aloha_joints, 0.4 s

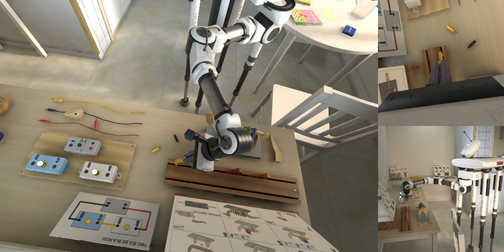R joints 84 97 -94 80 71 -100 -66, 618 -506 845, -24 -42 -87, -87 49 0, 5. Torso joints 528. Base. Camera 774 -615 1432, -41 25 -88, 38 92 8
[1.458, 1.697, -1.640, 1.393, 1.246, -1.741, -1.160, 0.04, 0.528, 0.000, 0.000, 0.000]

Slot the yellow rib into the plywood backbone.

[1.527, 1.790, -1.558, 1.472, 1.287, -1.702, -1.406, 0.00, 0.528, 0.000, 0.000, 0.000]
